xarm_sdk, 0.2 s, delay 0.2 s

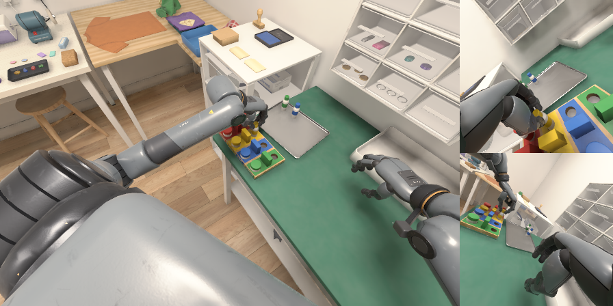R 494 -144 136, 24 20 -95, 73 60 32, 44, tips 17 17 124, 26 77 125, 6 77 125, -15 77 121. L 567 208 86, 9 -5 -99, -92 39 -10, 10, tips 17 -34 124, 25 -61 124, 6 -60 124, -14 -43 56. Base. Camera 111 37 610, 48 29 -83, 52 -85 0
right.set_servo_cartesian([494.5, -144.2, 135.9, 161.6, -0.2, 129.3])
right.set_gripper_position(389)
right.move_thumb(16.5, 16.5, 123.6)
right.move_index(26.3, 76.7, 124.7)
right.move_middle(5.6, 77.3, 124.7)
right.move_ring(-15.3, 76.9, 120.8)
left.set_servo_cartesian([566.7, 208.0, 86.2, -174.2, -0.9, -113.0])
left.set_gripper_position(88)
left.move_thumb(16.7, -34.1, 123.6)
left.move_index(24.8, -61.0, 124.3)
left.move_middle(5.6, -60.1, 124.0)
left.move_ring(-13.6, -42.8, 56.3)
base.move(0.0, 0.0, 0.0)

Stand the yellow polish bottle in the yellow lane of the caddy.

right.set_servo_cartesian([494.5, -144.3, 135.9, 161.6, -0.2, 129.3])
right.move_thumb(16.6, 16.3, 123.6)
right.move_index(25.9, 76.0, 124.7)
right.move_middle(5.6, 76.8, 124.7)
right.move_ring(-14.9, 76.3, 120.8)
left.set_servo_cartesian([566.4, 207.9, 78.7, -174.2, -0.9, -113.0])
left.set_gripper_position(0)
left.move_thumb(17.8, -42.5, 120.8)
left.move_index(24.8, -56.6, 123.6)
left.move_middle(5.6, -56.9, 122.2)
left.move_ring(-13.4, -42.0, 57.0)
base.move(-0.2, 0.0, 0.0)
